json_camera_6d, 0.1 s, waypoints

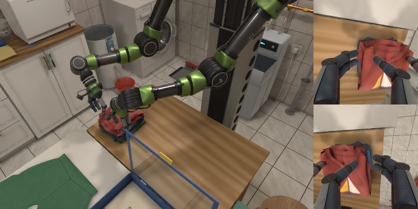R -280 27 1130, 11 82 57, -74 -31 59, 34, tips 0 -26 146, 12 25 147, -12 25 147. L -170 91 1057, -11 68 73, -74 -54 40, 34, tips 0 26 145, 12 -25 147, -12 -25 146. Base. Camera 909, -5 -71 -70
{"right": {"position": [-0.280, 0.027, 1.130], "rotation": [-0.661, 0.486, -0.571, -0.743, -0.314, 0.592], "gripper": 0.034, "thumb": [0.000, -0.026, 0.146], "index": [0.012, 0.025, 0.147], "middle": [-0.012, 0.025, 0.147]}, "left": {"position": [-0.170, 0.091, 1.057], "rotation": [-0.664, 0.498, -0.557, -0.740, -0.543, 0.397], "gripper": 0.034, "thumb": [0.000, 0.026, 0.145], "index": [0.012, -0.025, 0.147], "middle": [-0.012, -0.025, 0.146]}, "base": [0.000, 0.000, 0.000]}

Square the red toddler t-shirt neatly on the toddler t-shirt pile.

{"right": {"position": [-0.275, 0.023, 1.128], "rotation": [-0.661, 0.488, -0.570, -0.735, -0.269, 0.623], "gripper": 0.034, "thumb": [0.000, -0.025, 0.146], "index": [0.012, 0.025, 0.147], "middle": [-0.012, 0.024, 0.147]}, "left": {"position": [-0.168, 0.084, 1.058], "rotation": [-0.662, 0.499, -0.559, -0.736, -0.576, 0.356], "gripper": 0.034, "thumb": [0.000, 0.026, 0.145], "index": [0.012, -0.025, 0.147], "middle": [-0.012, -0.025, 0.147]}, "base": [0.000, 0.000, 0.000]}
